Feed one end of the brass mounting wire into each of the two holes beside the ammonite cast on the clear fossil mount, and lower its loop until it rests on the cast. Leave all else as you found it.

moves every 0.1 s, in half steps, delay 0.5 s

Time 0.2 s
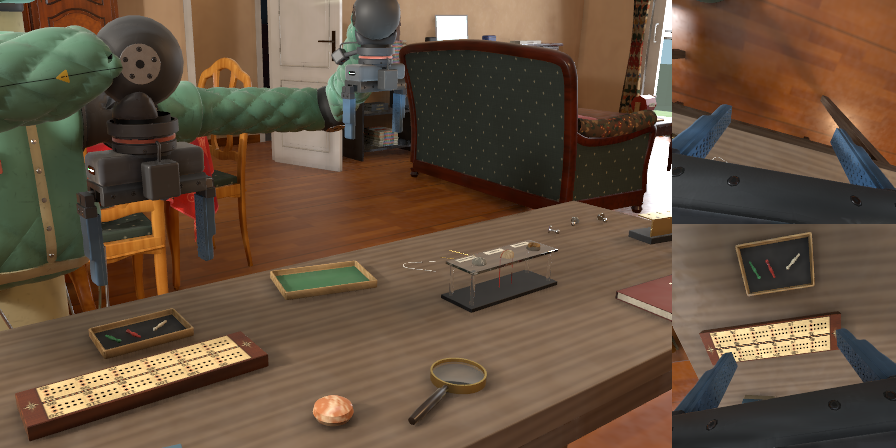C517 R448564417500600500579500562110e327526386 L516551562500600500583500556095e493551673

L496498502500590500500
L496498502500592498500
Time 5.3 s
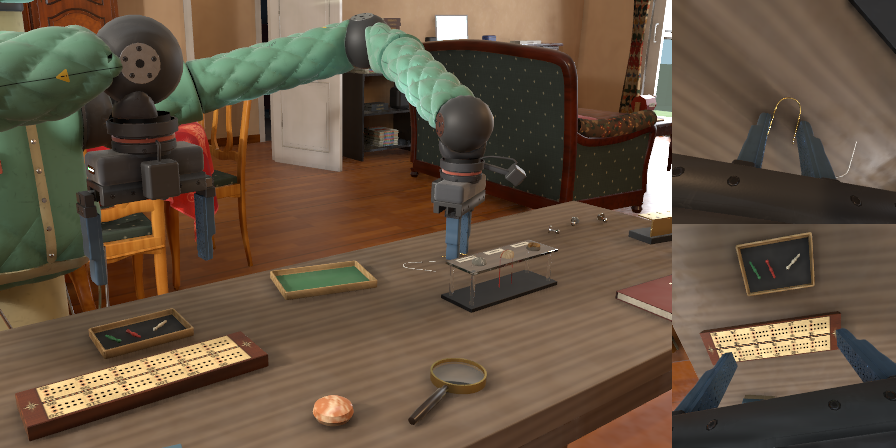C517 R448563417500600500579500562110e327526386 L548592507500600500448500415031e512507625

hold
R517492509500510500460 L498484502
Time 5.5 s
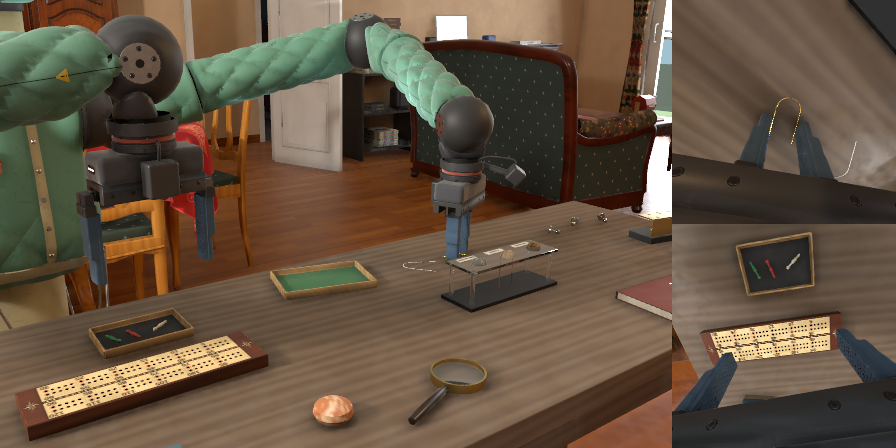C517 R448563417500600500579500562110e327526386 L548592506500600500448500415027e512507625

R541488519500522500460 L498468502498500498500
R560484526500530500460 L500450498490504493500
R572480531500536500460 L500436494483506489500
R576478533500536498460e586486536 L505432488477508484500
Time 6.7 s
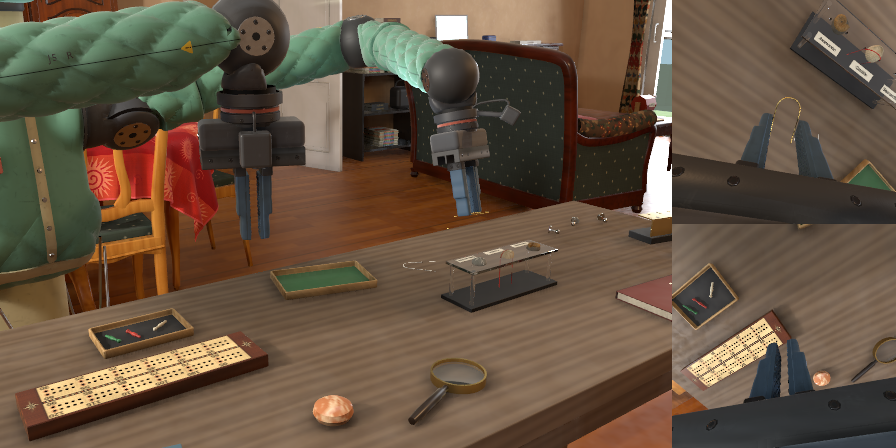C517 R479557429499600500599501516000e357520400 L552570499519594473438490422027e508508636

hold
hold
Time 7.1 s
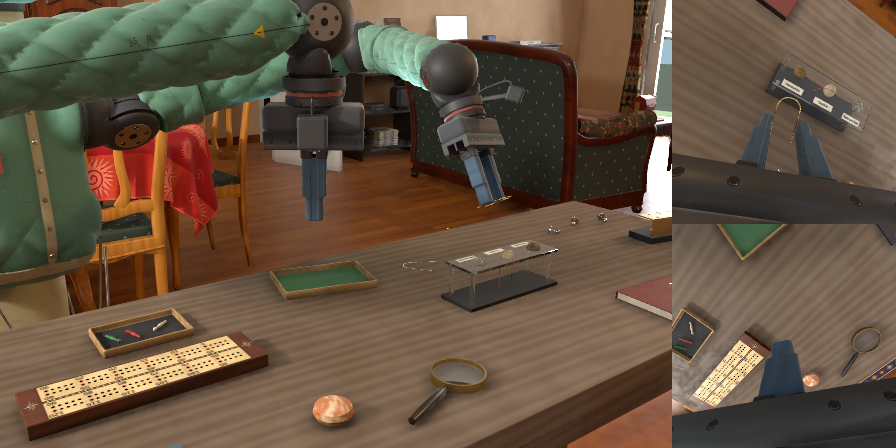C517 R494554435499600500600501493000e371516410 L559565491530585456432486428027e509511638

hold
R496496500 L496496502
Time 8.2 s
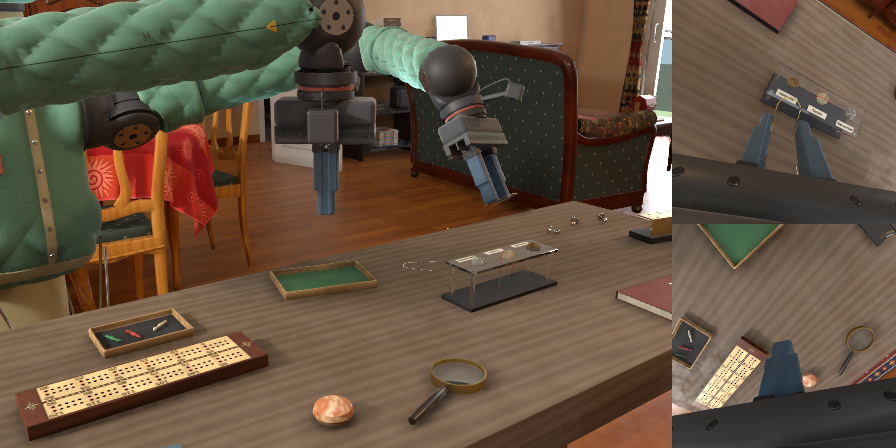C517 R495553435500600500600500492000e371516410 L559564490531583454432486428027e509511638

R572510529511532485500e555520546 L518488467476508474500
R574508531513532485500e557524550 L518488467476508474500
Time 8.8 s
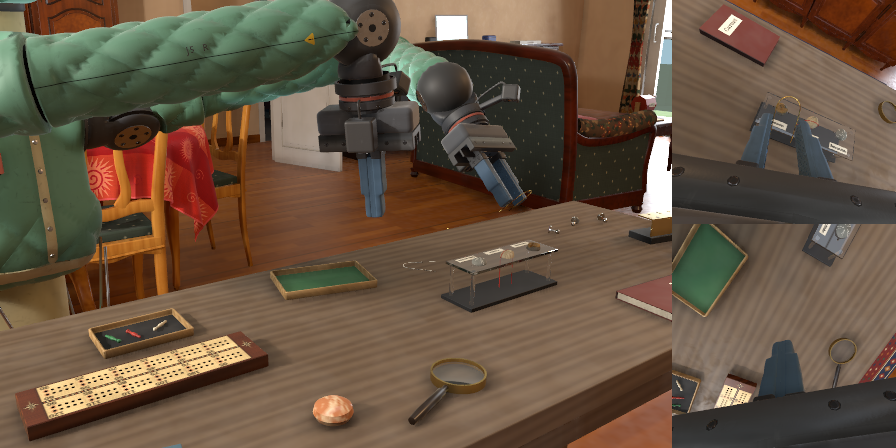C517 R516556443514599507591490461000e384520420 L565563481544562435424488436027e509515639

R568512529515530487500 L498520502478504476500e510562503
R566512531515528489500 L493522510480504477500e505560510
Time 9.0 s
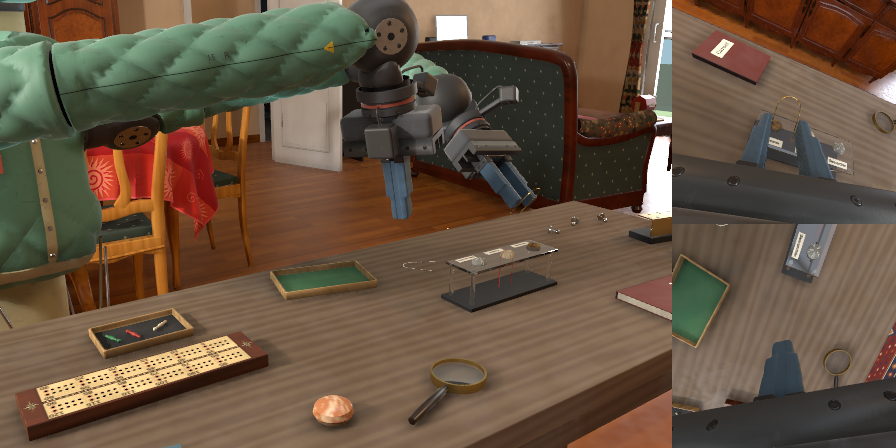C517 R522557446518598510587488452000e388522424 L567562478547554430422489439027e509516638

R566512529515528489500 L493520510482502477500e506554500
R562514526517528489500 L496516506483500481500e507534492
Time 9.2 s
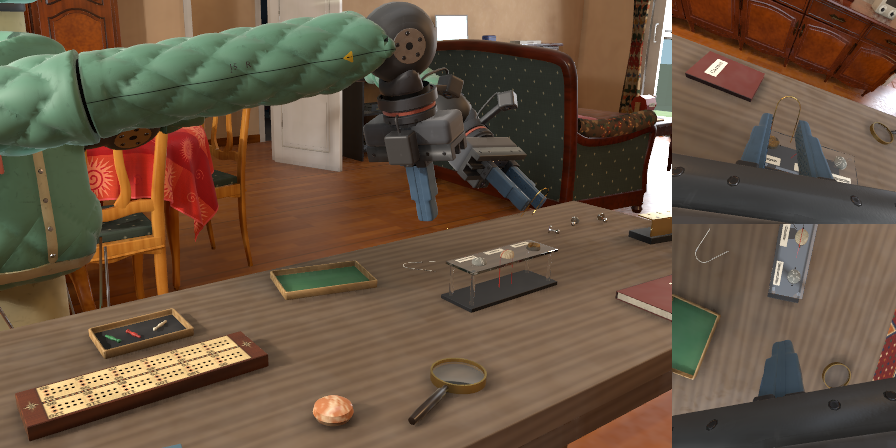C517 R531559449524596512580488441000e394524430 L569562475551543425420491441027e510517637

R556516524519528489500 L496510504487502485500e507516488
R547516521519526489500 L494504502493502491500e505502488
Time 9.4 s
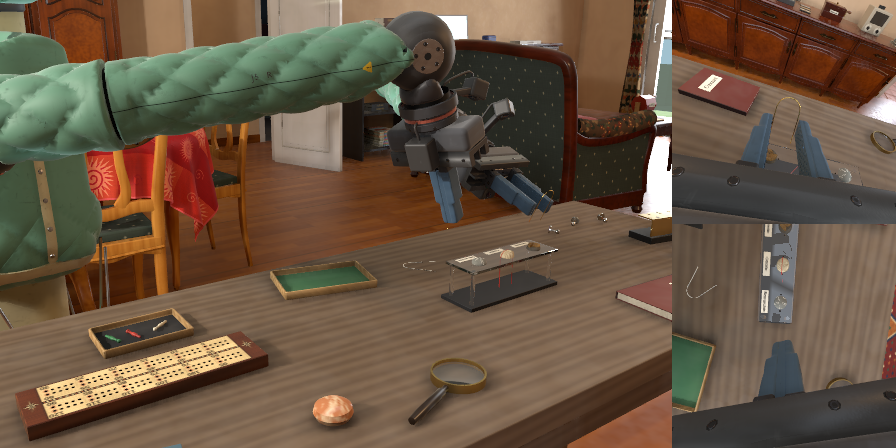C517 R539561452529594515572488432000e398526435 L570564474553533422418494443027e511523638

R533512518517522491500 L496498502496500496500
R515508509510514495500
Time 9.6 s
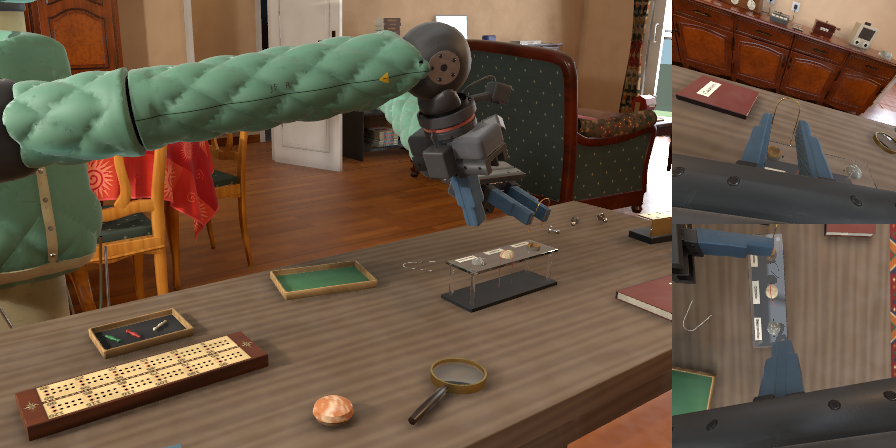C517 R547563456534592517564490424000e403529441 L569567475554522419417497444027e511528640

R504498504
hold
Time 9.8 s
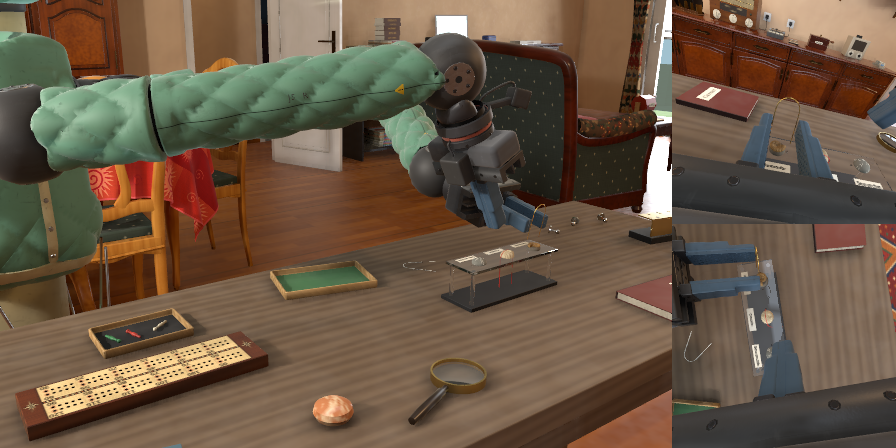C517 R554565459539590519555494417000e406531446 L569570475555514418417499444027e511530640

hold
hold
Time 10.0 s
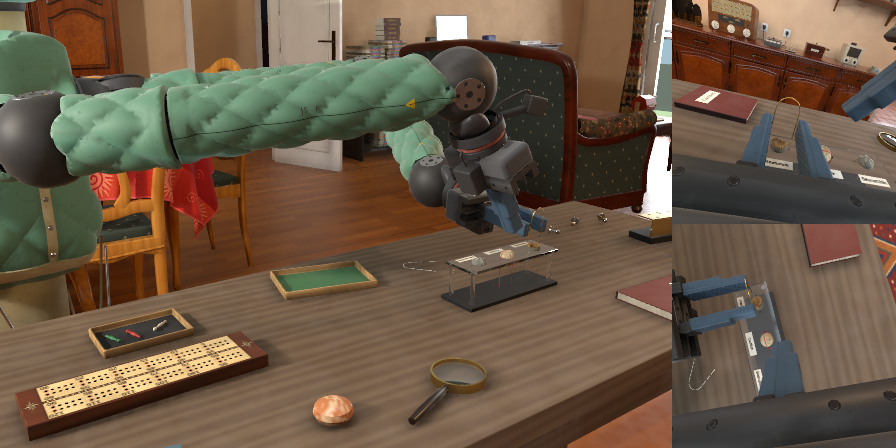C517 R559567461544587522547498412000e408533449 L569570475555511417417500445027e511530640

hold
L496494500
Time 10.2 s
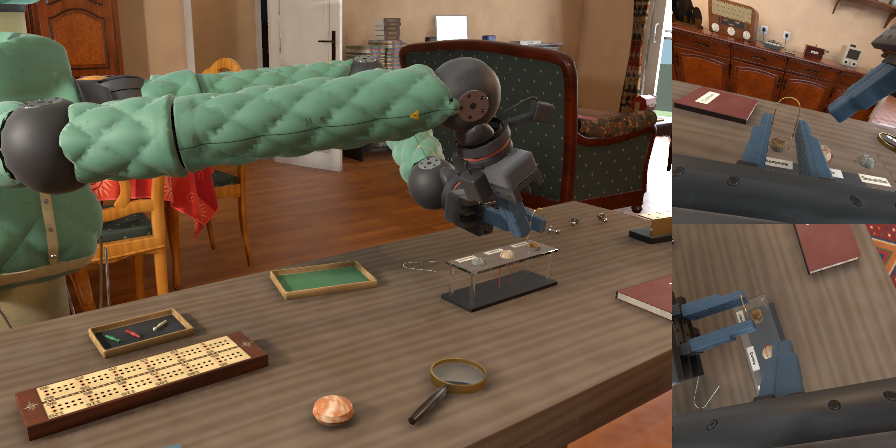C517 R561568462546586523543501410000e409534450 L569570475555510417417500445027e511530640

L496492498
hold
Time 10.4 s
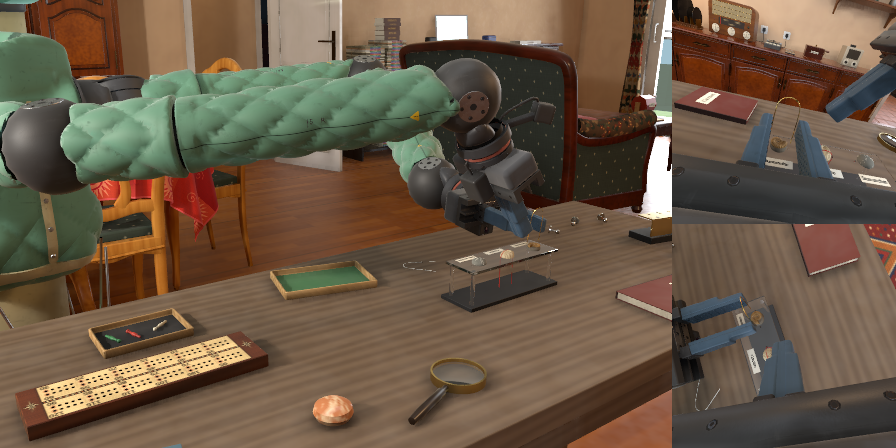C517 R561568462546586523543500410000e409534450 L569570475555511417417500445027e511530640

R496496502
L496494502
hold
L498496502
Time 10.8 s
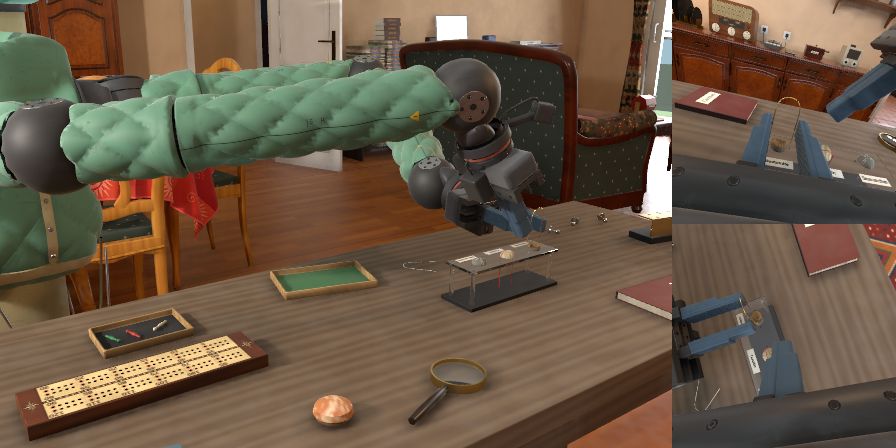C517 R561568462546586523543500410000e409534450 L569570475555511417417500445027e511530640

L500502500
L500506498
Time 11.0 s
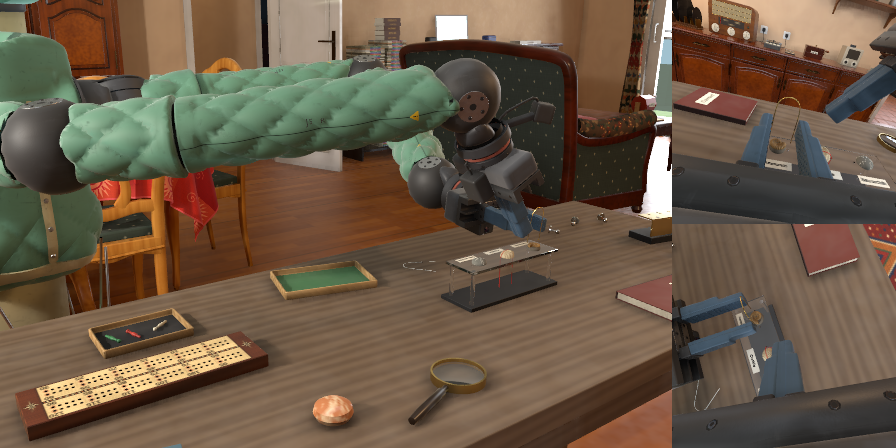C517 R561568462546586523543500410000e409534450 L569570475555511417417500445027e511530640

L498506498e508496478
L498502500e505488482
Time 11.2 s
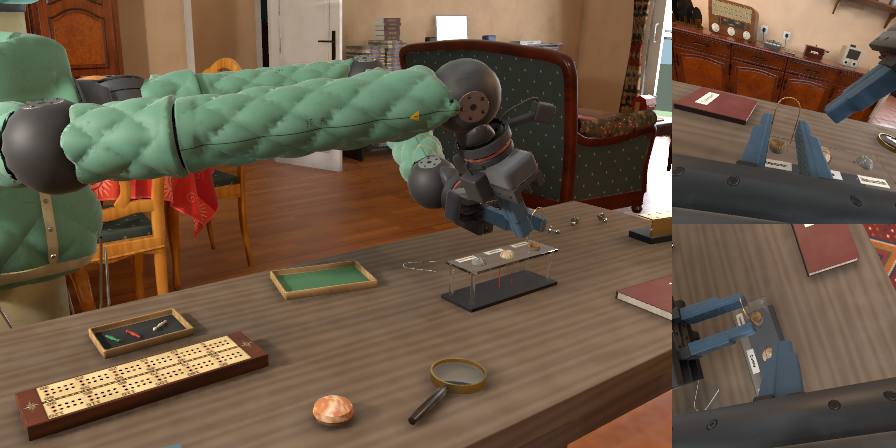C517 R561568462546586523543500410000e409534450 L569570475555511417417500445027e511530640

hold
hold
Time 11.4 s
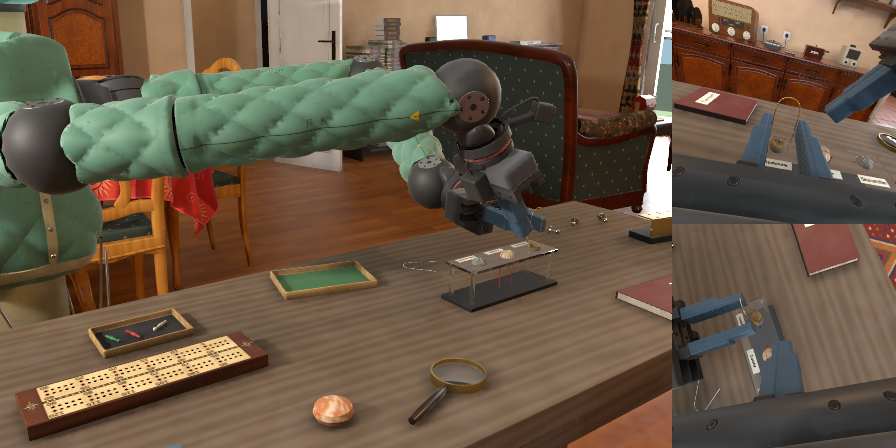C517 R561568462546586523543500410000e409534450 L569571475555511417417500445027e511530639

hold
L496496500
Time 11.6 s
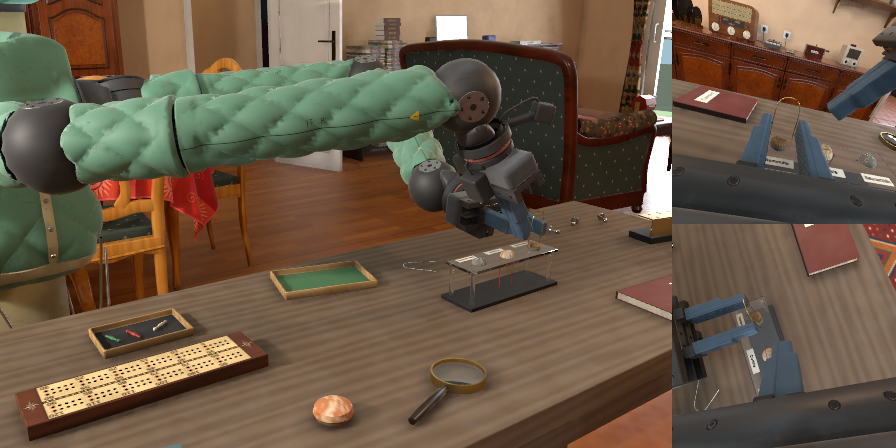C517 R561568462546586523543500410000e409534450 L569572475555510417417500445027e511529639

hold
L496500502
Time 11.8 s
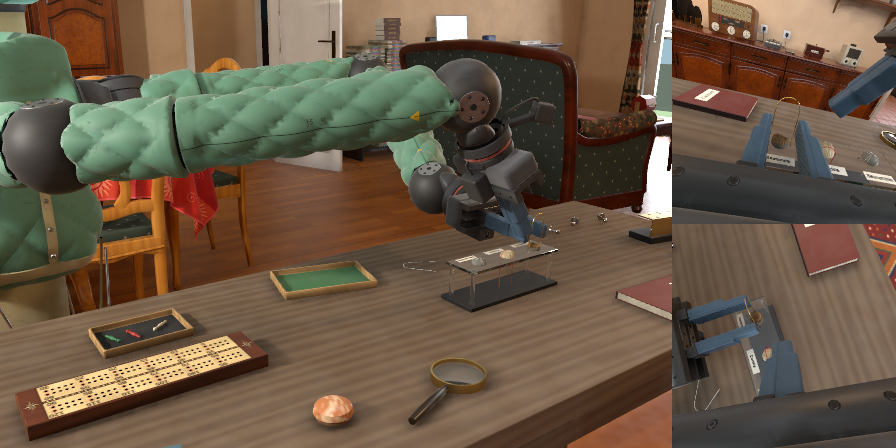C517 R561568462546586523543500410000e409534450 L570572475555511417417500445027e511528638

L496502502e505496486
hold
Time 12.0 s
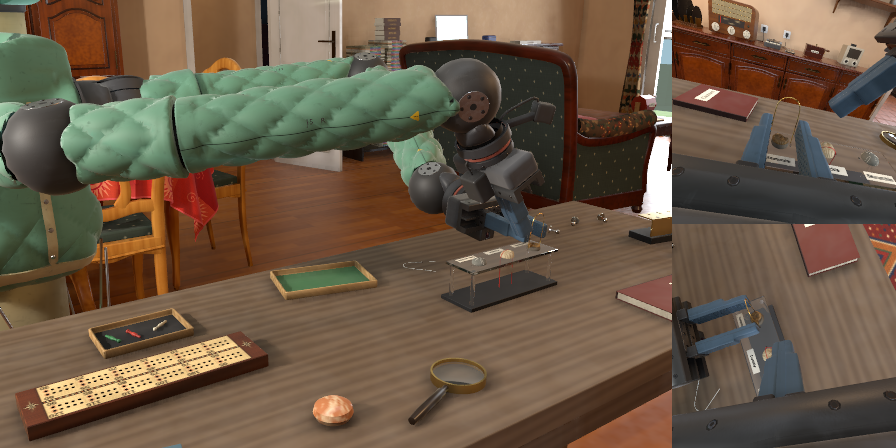C517 R561568462546586523543500410000e409534450 L569572475555511417417500445027e511528638

hold
hold
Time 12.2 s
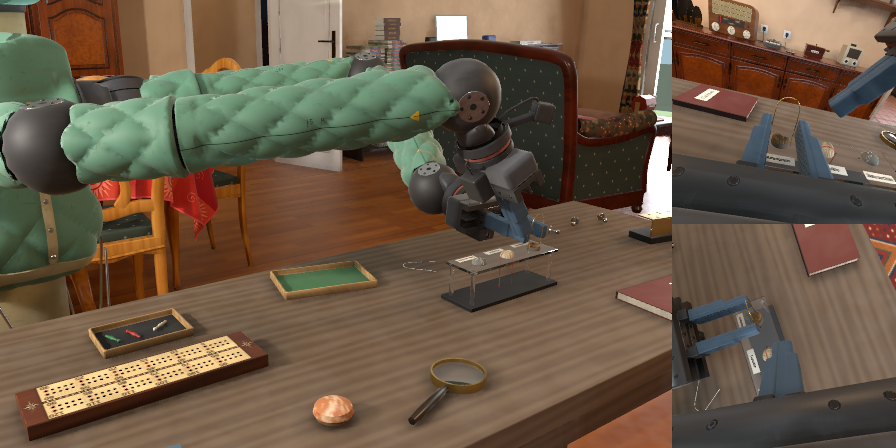C517 R561568462546586523543500410000e409534450 L569572475555511417417500445027e511528638

hold
hold
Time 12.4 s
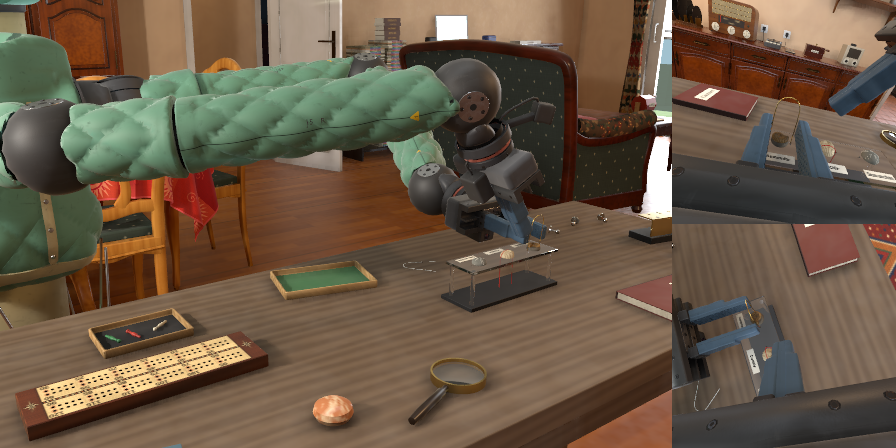C517 R561568462546586523543500410000e409534450 L569573475555510417417500445027e511528638

R511478521503500490500 L498498500
R527462540507500480500 L498502500e507498480
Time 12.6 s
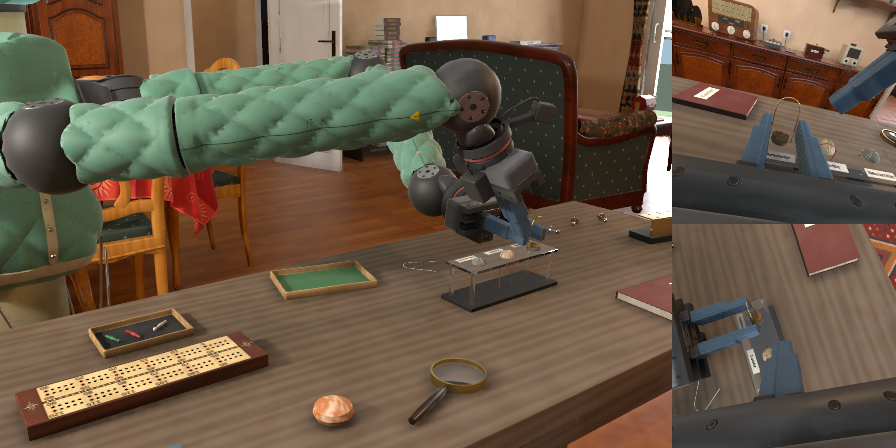C517 R561568462546586523543500410000e409534450 L569573475555511417417500445027e512527638

R535464551512500475500 L498502502e505490482
R537478551514500471500 L498502502e505492482
R527500538512500475500 Le505500486
R514512523509500483500 L498496500500500500523
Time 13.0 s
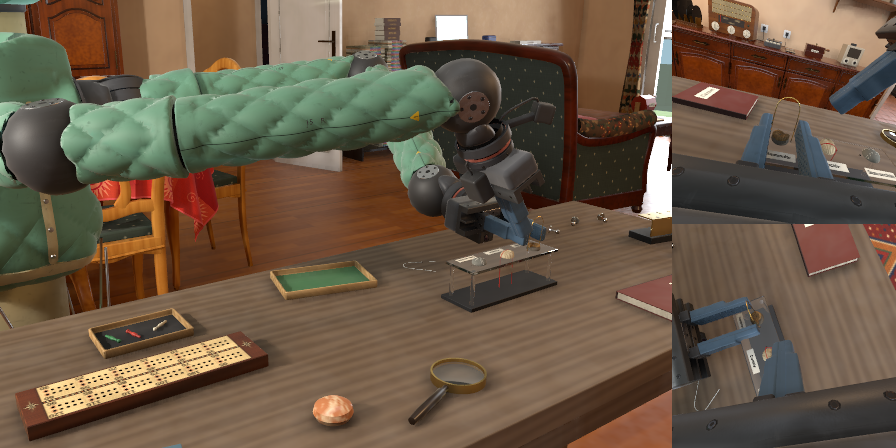C517 R563566463549584523543500410000e409534450 L569574475555511417417500445027e512527638

R501516512505500490500
R496516506
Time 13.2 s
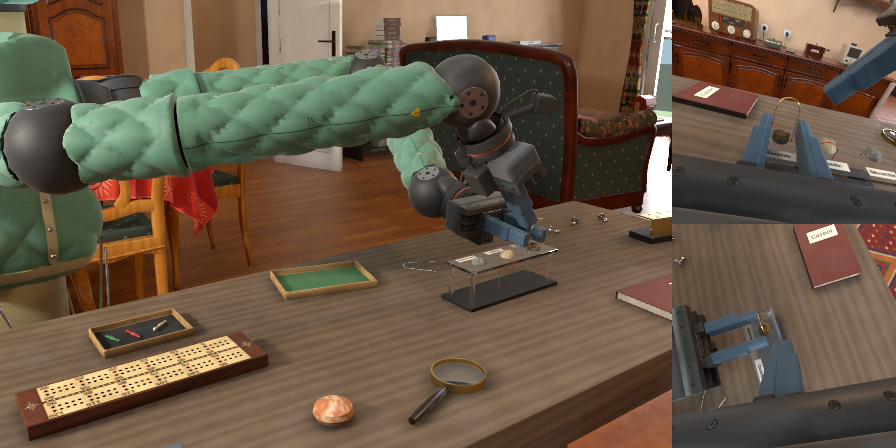C517 R566563467554580526543500410000e409535451 L569574475555510417417500445027e512526637

R494514504
R494516504
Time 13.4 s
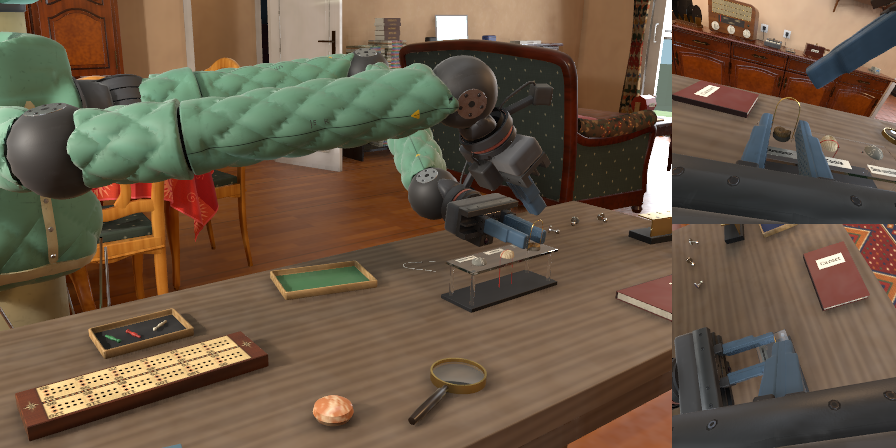C517 R571562473563571530543500410000e409538451 L569575475555510417417500445027e512526637

R494516504
R494516504
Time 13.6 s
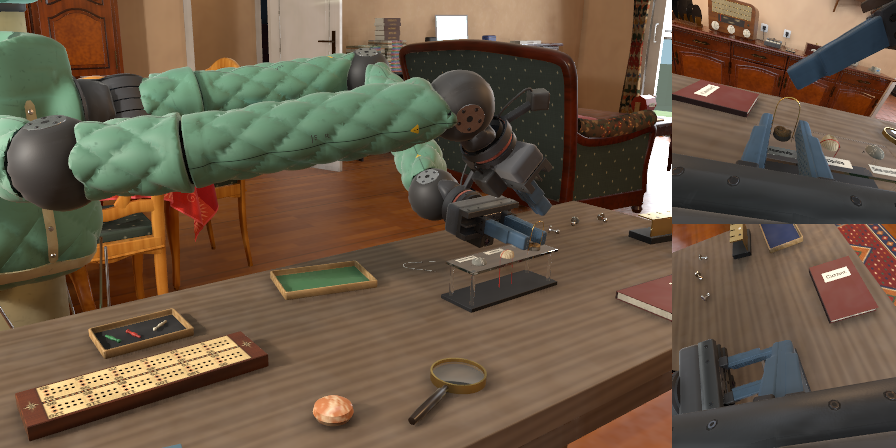C517 R572565474566568532543500410000e409542450 L570575475555511417417500445050e512526637

R494512502
R494508502
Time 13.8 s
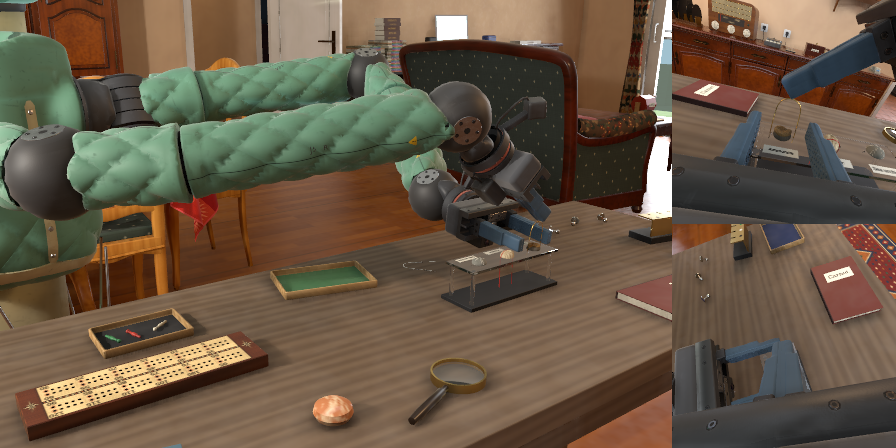C517 R571567475566568532543500410000e408543449 L569575475555510417417500445050e512526637

R496506504
R496506504
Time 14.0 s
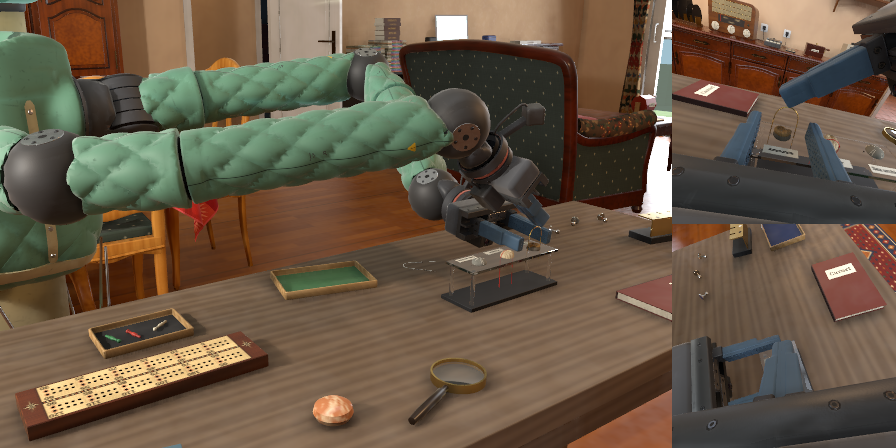C517 R571569475566568532543500410000e408545449 L569575475555510417417500445050e512526637

R496502502
R496500500
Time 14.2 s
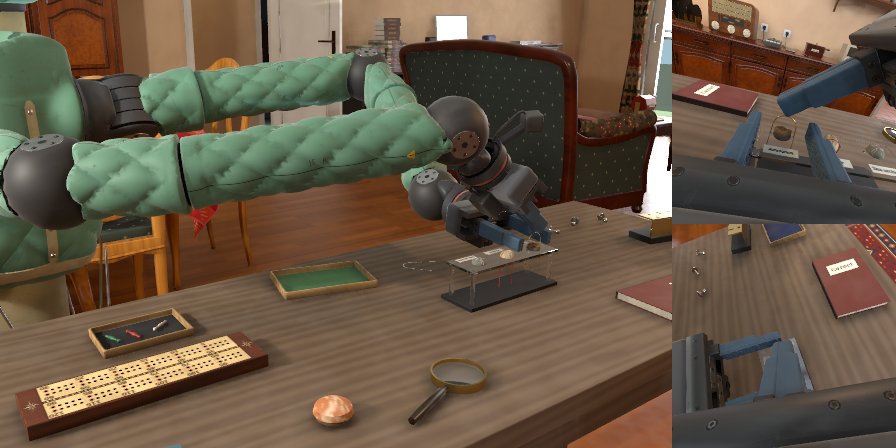C517 R571571475566568532543500410000e408546448 L570575475555511417417500445050e512526637

hold
hold
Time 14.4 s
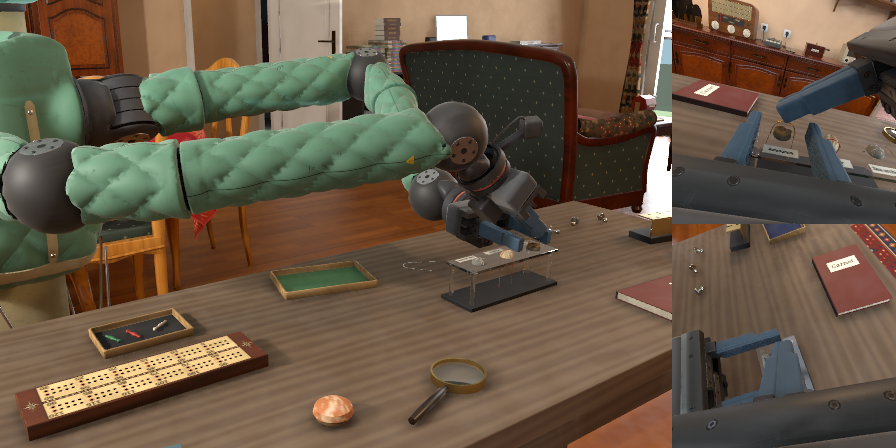C517 R571572475566568532543500410000e408547448 L569575475555511417417500445050e512526637

hold
hold
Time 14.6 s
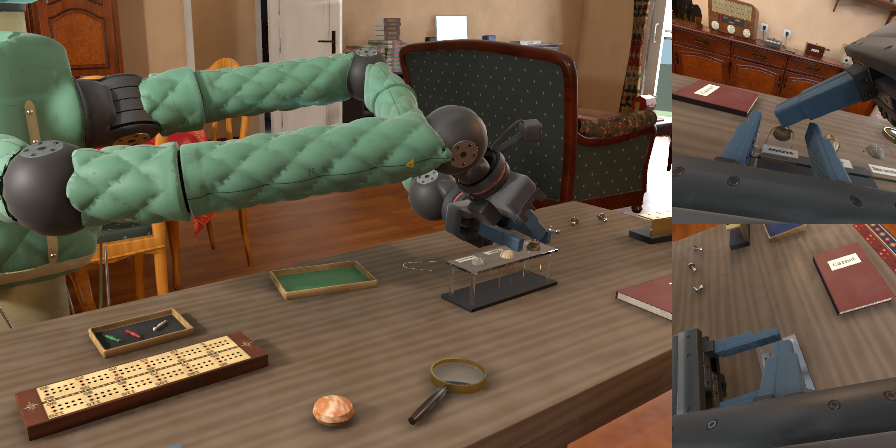C517 R571573476566568532543500410000e408547448 L569575475555511417417500445050e512526637

R494474500500500500540 L487488517e498494504
R490450497500500500540e511476517 L476482534e490490525
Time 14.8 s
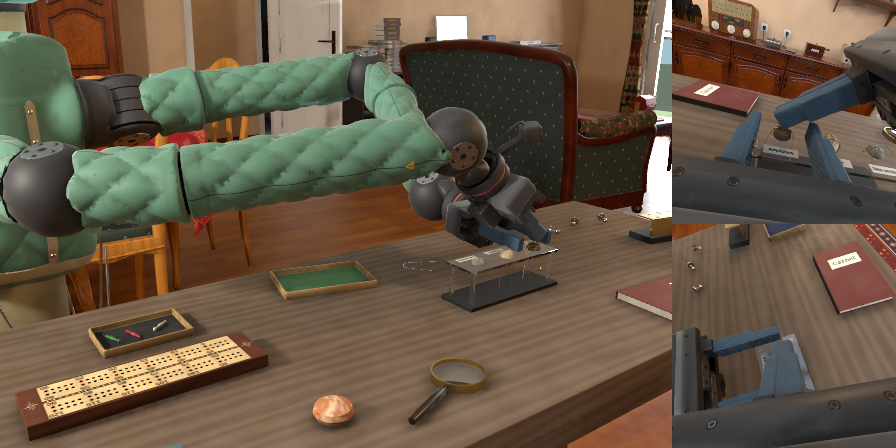C517 R571574475566568532543500410000e408547449 L569575475555511417417500445050e512526637

R478432492500500500540e502466502 L464472550
R471424484500500500540 L460470557
R465434480500500500529 L464474554
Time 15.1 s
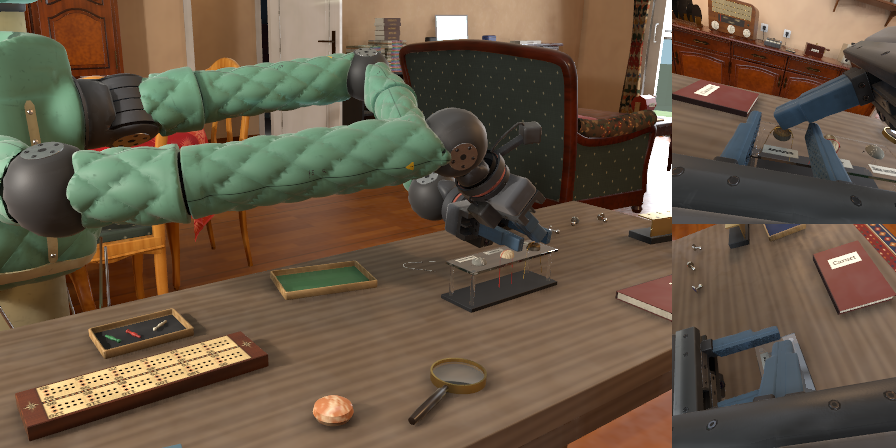C517 R571573475566568532543500410000e408547449 L569575475555511417417500445050e512526637

R467450480 L469480544
R479472486 L482486523
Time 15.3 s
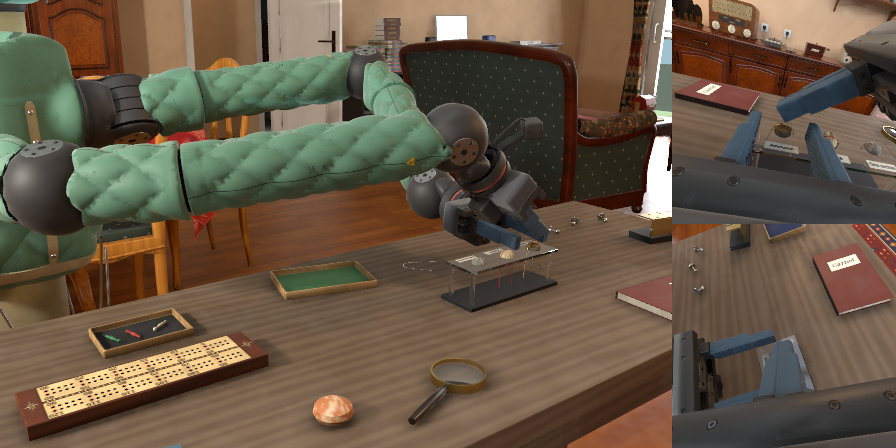C517 R571569475566568532543500410000e408544448 L567574478555511417417500445050e510524641

R492490497 L493494508
hold
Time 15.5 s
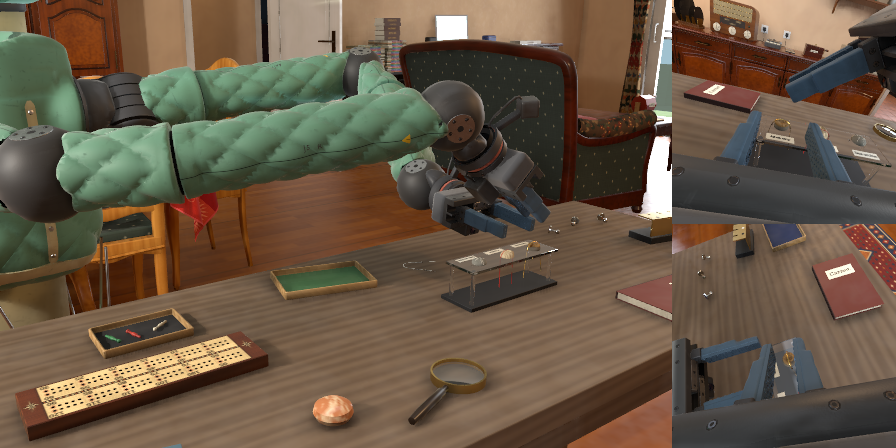C517 R567559473566568532543500410049e405540444 L562570486555510417417500445050e507527649

R496496500 L498494502
hold
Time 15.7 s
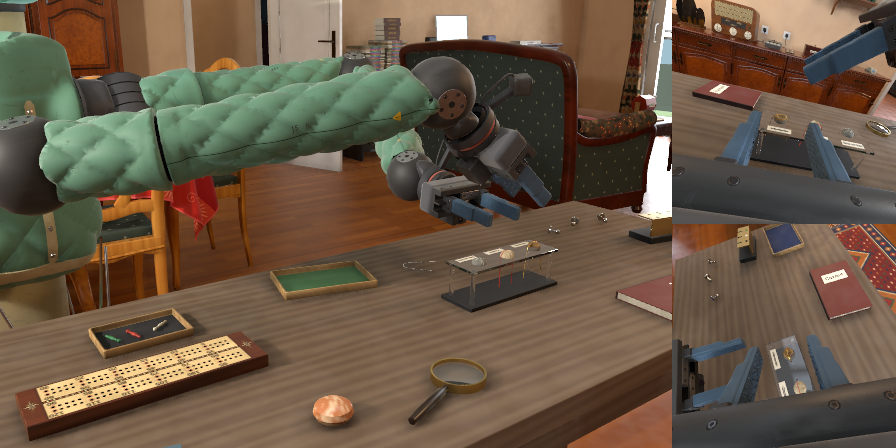C517 R564556471566568532543500410050e403538440 L560569489555510417417500445050e504531655

hold
R494496500 L496494502
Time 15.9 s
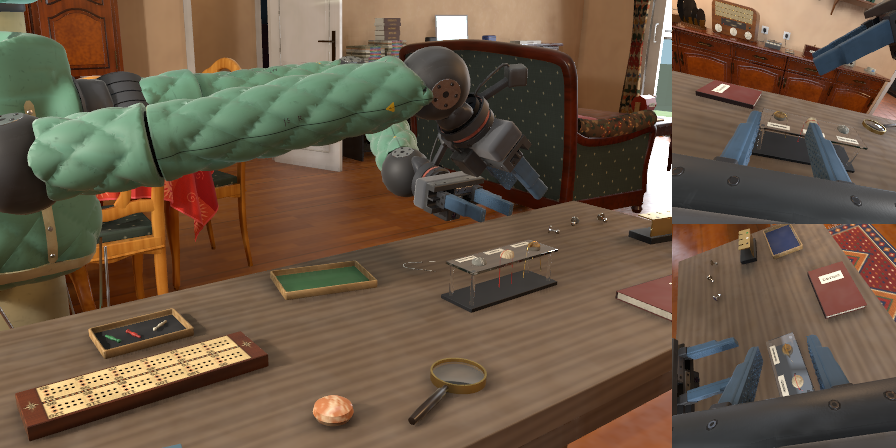C517 R564555471566568532543500410050e402537440 L559569490555511417417500445050e504531656

R494494500 L496492504
R494494500
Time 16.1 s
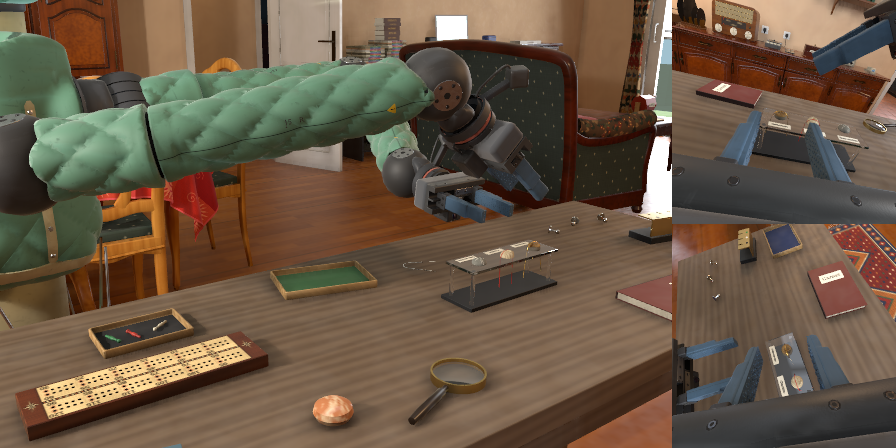C517 R564555471566568532543500410050e402537439 L559569490555511417417500445050e504531656

hold
hold
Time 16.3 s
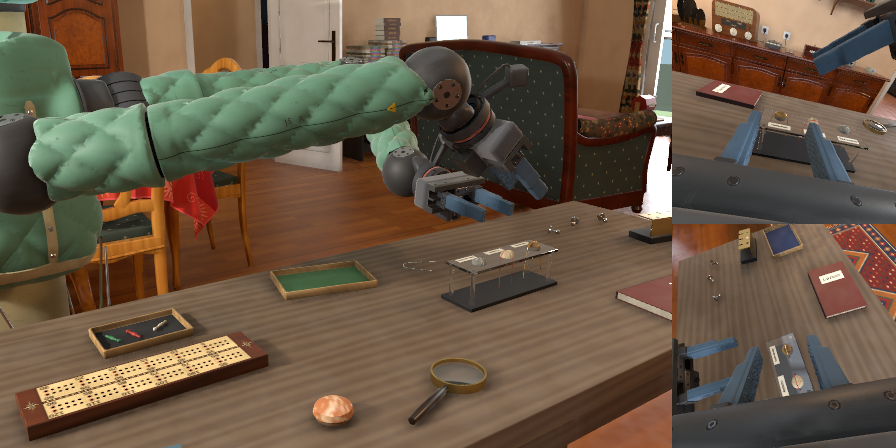C517 R563555471566568532543500410050e402537439 L559569490555510417417500445050e504531656

hold
hold
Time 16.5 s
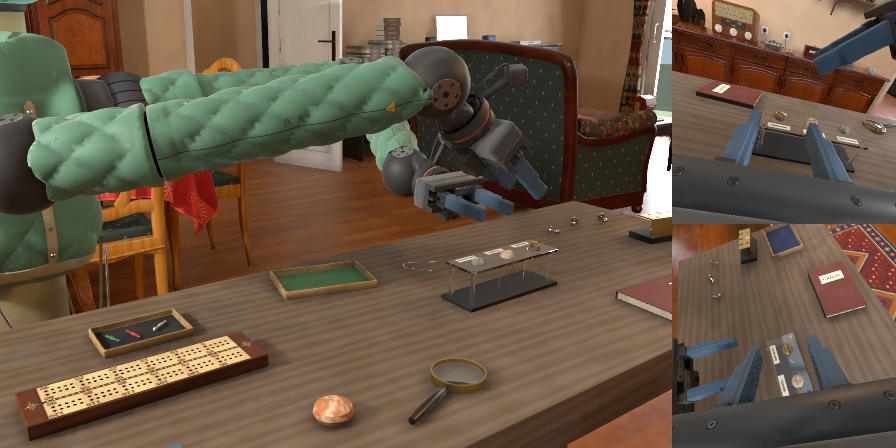C517 R563555471566568532543500410050e402537439 L559568491555510417417500445050e503532656

hold
hold
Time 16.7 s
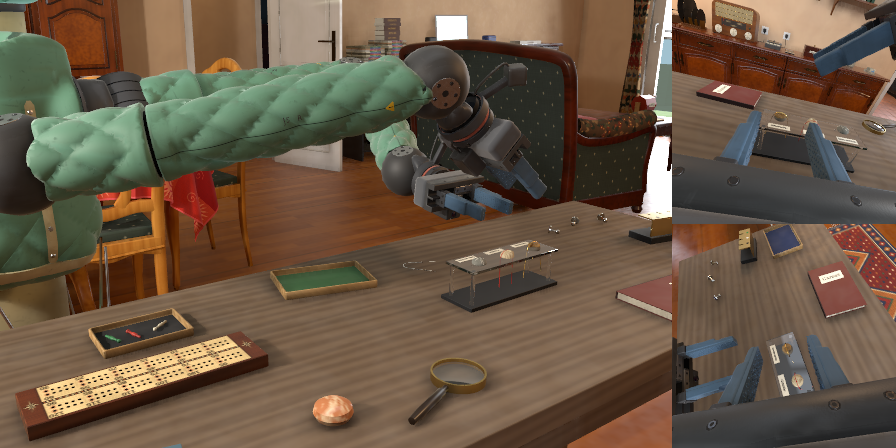C517 R563554470566568532543500410050e402537439 L559568491555510417417500445050e503532657

hold
hold
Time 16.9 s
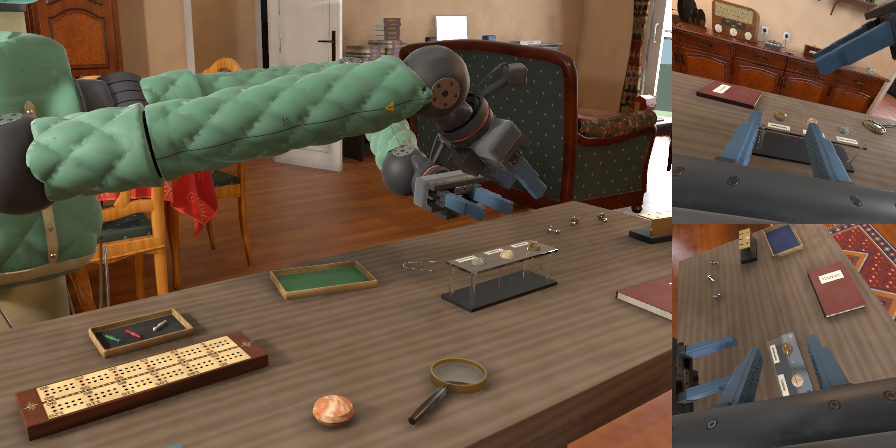C517 R563554470566568532543500410050e402537439 L559568491555510417417500445050e503532656

hold
hold
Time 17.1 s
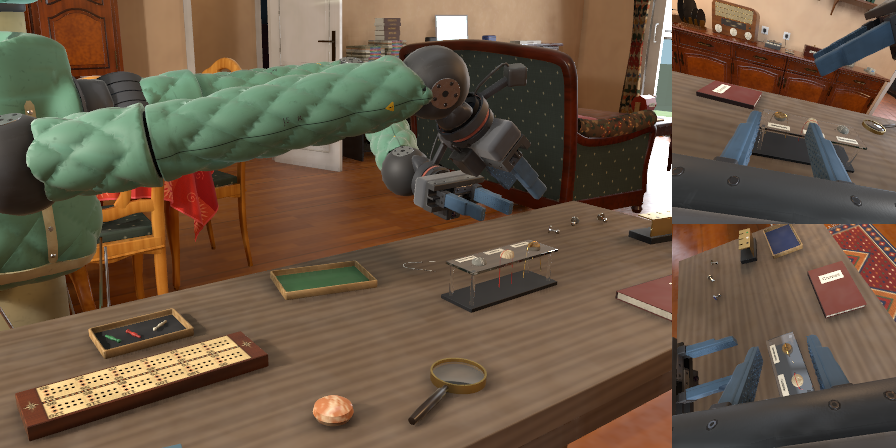C517 R563555470566568532543500410050e402537439 L559568491555510417417500445050e503532656

hold
hold
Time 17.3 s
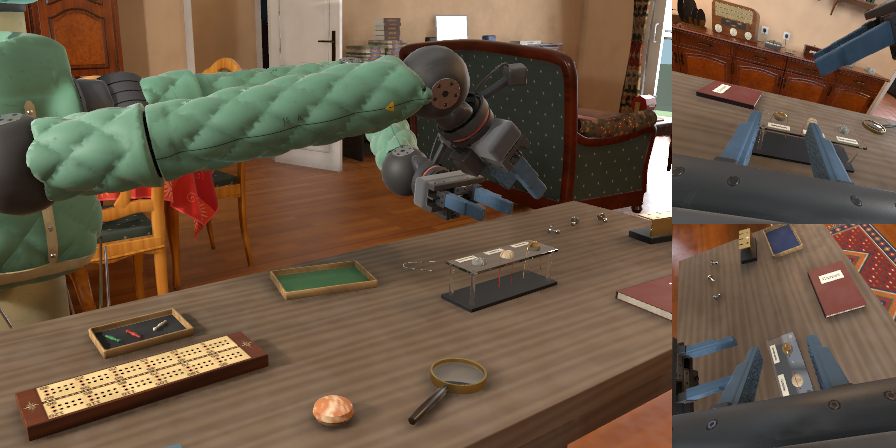C517 R563554470566568532543500410050e402537439 L559568491555511417417500445050e503532656

done
